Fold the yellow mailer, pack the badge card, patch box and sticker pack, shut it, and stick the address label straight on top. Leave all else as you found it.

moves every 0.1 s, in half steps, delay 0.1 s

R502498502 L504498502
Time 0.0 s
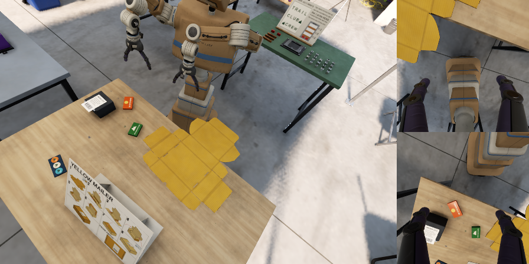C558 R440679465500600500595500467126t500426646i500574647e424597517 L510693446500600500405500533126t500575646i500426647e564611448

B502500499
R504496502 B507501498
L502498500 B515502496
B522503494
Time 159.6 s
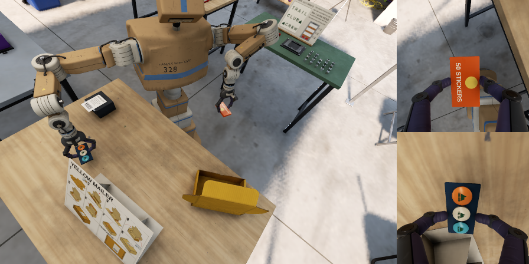C558 R394724344510598482583502556047t500466633i500529631e366648404 L571708421510598482412500453050t500539646i500472645e600609460

R634472531502506496500 Lt500482497
R624446521502510498500
R620436523502510498500e553458431 Le498500498
R622440533e561444433
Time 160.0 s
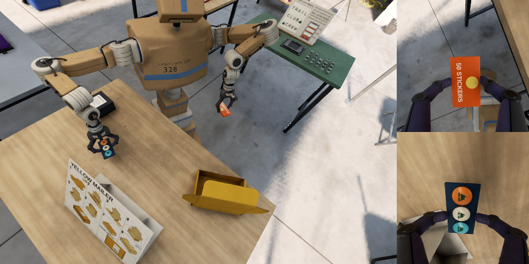C558 R421717349510598481586501551047t500466633i500529631e371645396 L571708421510598482412500453050t500539646i500473645e600609460

R622454543502504498500e573430435
R623468553504504498500e589422437
R623478557e607422441
R625484561502502500500e623432443
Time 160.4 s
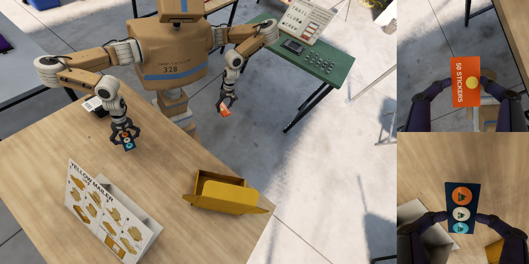C558 R446709358510598481588501548047t500466633i500529631e386631382 L571708421510598482412500453050t500539646i500473645e600609460

R627488563e641442451
R625492563e646454466
R625494563504500498500
R625494563
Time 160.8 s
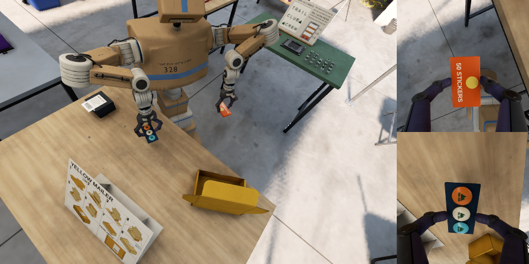C558 R472707369509598480588501548047t500466633i500529631e414618373 L571708421510598482412500453050t500539646i500473645e600609460

R593496549
R544498526
hold
hold
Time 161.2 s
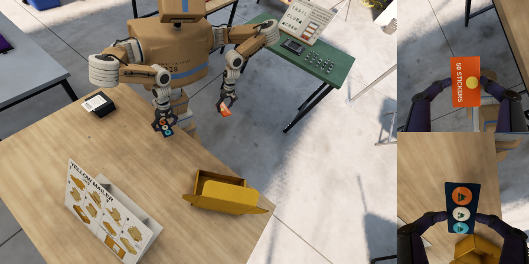C558 R487706377509598481588501547047t500466633i500529631e436615372 L571708422510598482412500453050t500539646i500473645e600609460

hold
R500496502
B501500500
B503503497
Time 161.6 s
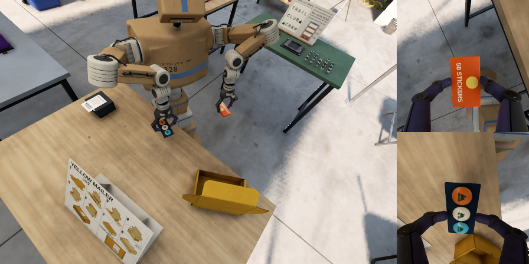C558 R487706377510598482588500548047t500466633i500529631e436615372 L571708421510598482412500453050t500539646i500473645e600609460

R500498502 B508509490
R502498502500502500500 Li500524492 B514515483
R504498502 B520520476
B525525470
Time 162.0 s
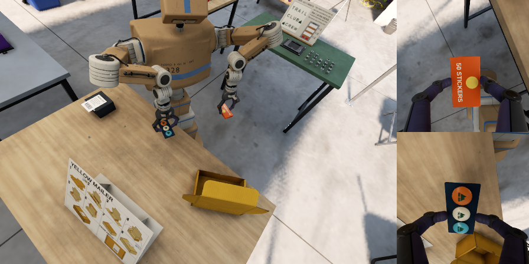C558 R490706376509598482590500544047t500466633i500529631e438615372 L575708417509598481410500456050t500539646i500473645e604609456

B531530464
B536535458
B540539453
B544542449
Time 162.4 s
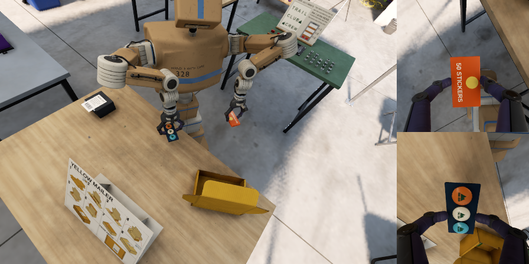C558 R496706370507598481594500534047t500466633i500529631e444615372 L585708402507598480406500466050t500539646i500473645e617609440

B546544447
B548545445
B549546444
B550547442
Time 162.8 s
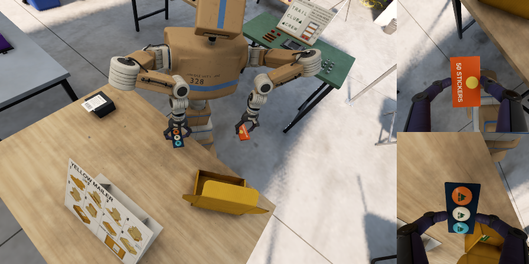C558 R504706362504598480598500519047t500466633i500529631e453615372 L598708379504598479402500481050t500539646i500473645e635609412

B548546444
B549546443
B547544446
B543541450
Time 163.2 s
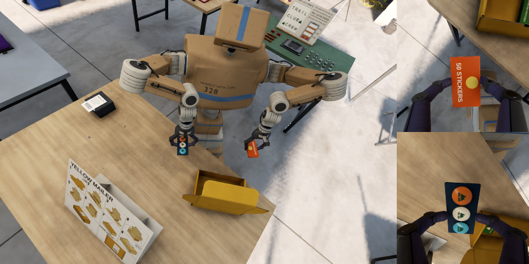C558 R512706351501598479600500502047t500466633i500529631e462615370 L607708353500598479400500497050t500539646i500473645e648609379

B540539453
B536535458
B531530464
B526526469
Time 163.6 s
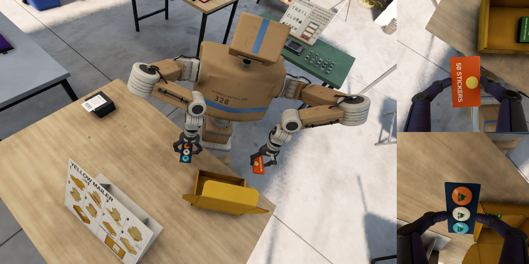C558 R516706342498598479599500489047t500466633i500529631e470615367 L611708331498598479401500510050t500539646i500473645e656609350

B520520476
B515515482
B509509490
hold
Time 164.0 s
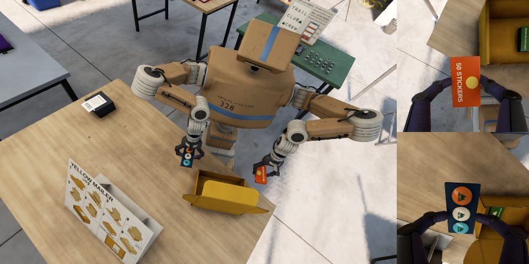C558 R518706337497598480599500483047t500466633i500529631e474615365 L611708321496598479401500517050t500539646i500473645e658609335

hold
hold
R540502474
R585506445
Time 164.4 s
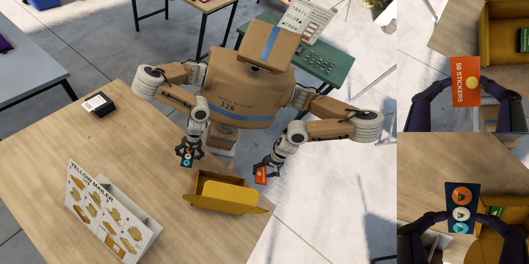C558 R518706337497598479598500482047t500466633i500529631e474615364 L611708320496598479401500517050t500539646i500473645e658609333

R611510433
R611516437498498500500
R603524437498498500500e608526463
R589534431e606532471
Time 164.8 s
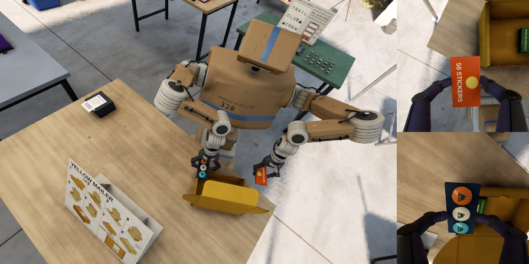C558 R540710323496598480599500483047t500466633i500529631e494618354 L612708320496598479401500517050t500539646i500473645e658609333

R555550423
R521566422
R503582444
R496590470
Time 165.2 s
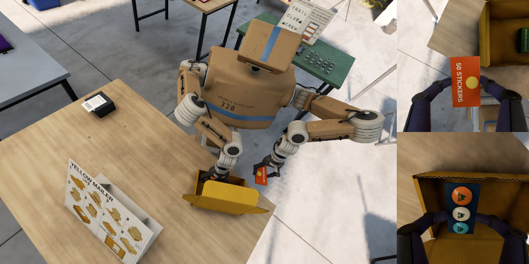C558 R550722307496598481599501483047t500466633i500529631e512627349 L612708320496598479401500517050t500539646i500473645e658609333

R496576490
R498550500
R498524502
R496506502
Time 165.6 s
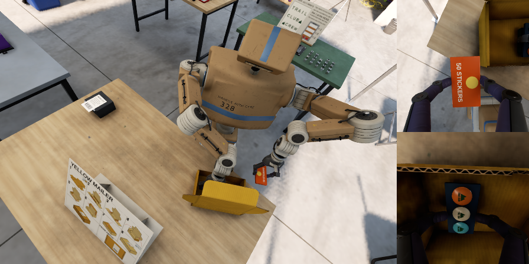C558 R550736305496598480599500483047t500466633i500529631e515639347 L612708320496598479401500517050t500539646i500473645e658609333

Lt500481496i500523493
hold
Rt500509497i500487496
Rt500503499i500495499
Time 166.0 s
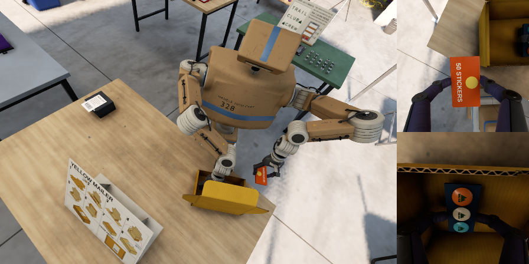C558 R550736304496598479599500483047t500466632i500529631e515640347 L612708320496598479401500517050t500539646i500472645e658609333

R498498504t500499502i500501500
R498496504t500496505i500503500
Rt500494508i500505503
R498496502t500491510i500511510
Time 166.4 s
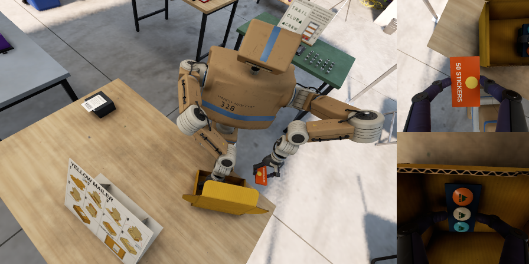C558 R550736305496598479599500483050t500464635i500531631e515640347 L612708320496598479401500517050t500538646i500472645e658609333

R500494502t500496505
R500492502t500500501i500505507
Rt500499500i500501502
R498494504
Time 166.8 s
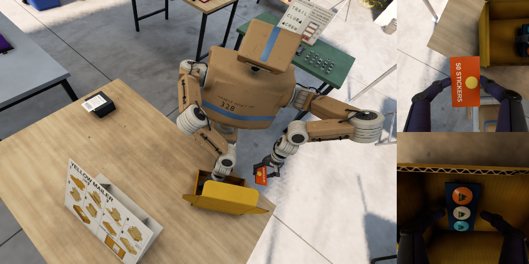C558 R550735304496598479599500483065t500459642i500541641e515639347 L612708320496598479401500517050t500538646i500472645e658609333

R498486504t500501499
R498446508t500502498
R500404518e486434510
R500394546e476422516
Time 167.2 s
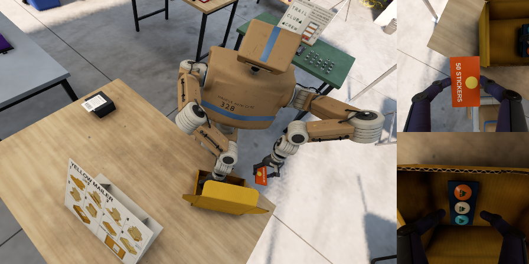C558 R550728305497598479599500483064t500460641i500540641e513636347 L612708320496598479401500517050t500538646i500472645e658609333

R489408568500496498500e456428520 L496496502
R451432549492478488500 L478500500498502500500
R416450515484460476500 L458502498496502500500
R398464491480450470500 L446504495494502500500
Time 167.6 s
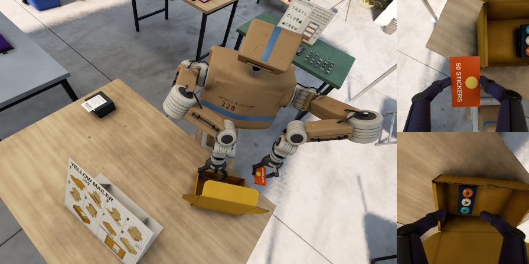C558 R545711314505597475600494494064t500460640i500540641e501621351 L609709320496598479402500518050t500538646i500472645e656609333

R398470483476450472500 L446502493494502502500
R406476475472450472500 L452502493494502502500
R412480471468452472500 L454500496496504502500
R414482465462454474500 L452500493496504502500
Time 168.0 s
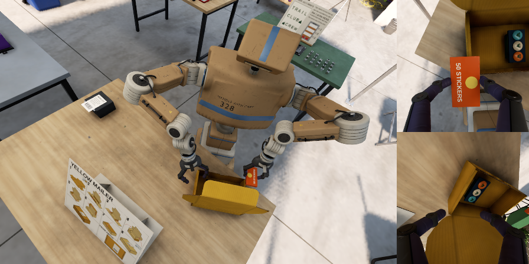C558 R525705309535587465592476532064t500460640i500540641e465625367 L598710318495597475402500519050t500538646i500472645e646610331

R418484463460456476500 L452500491496502502500
R424484463456458476500e455546554 L452498489494502502500
R428482463452460475500 L454496490
R432480465450462475500 L454496490496502502500
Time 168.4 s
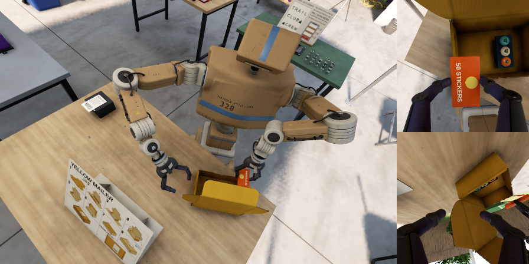C558 R509702301561567458572475565064t500460640i500540641e449636382 L587710315494596472402500521050t500538646i500472645e637612332

R438480469448466477500 L454496490496502502500
R446478471446470477500 L454496488496502502500
R454478476448474479500 L454500484496502502500
R474486488466484486500 L462522464
